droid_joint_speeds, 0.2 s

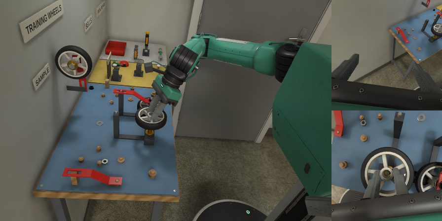R joints 67 54 -66 129 -116 87 49, 517 -190 950, 38 15 -91, 37 -93 0, 26. L joints 27 72 30 144 -79 90 16, 378 316 1208, 71 -39 -59, -59 -79 -18, 110. Torso joints 596. Base. Camera 552 392 1413, -11 -79 -61, -99 4 13

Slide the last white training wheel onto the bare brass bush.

[-0.14, 0.01, -0.07, -0.03, -0.17, -0.12, -0.02, 1.00, 0.00, -0.01, 0.01, 0.00, 0.00, 0.01, 0.00, 0.00, 0.001, 0.000, 0.000, 0.00]
